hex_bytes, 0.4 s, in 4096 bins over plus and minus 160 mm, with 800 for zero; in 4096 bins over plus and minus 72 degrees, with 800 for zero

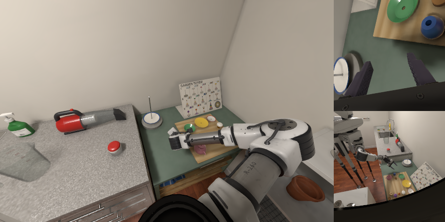R 68 601 474, 10 66 74, 67 51 -54, 62. Base. Head 14 40. Camera 692, 0 65 76, 100 0 0

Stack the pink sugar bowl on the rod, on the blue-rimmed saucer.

A02B616CF74C82865770A800800800800800
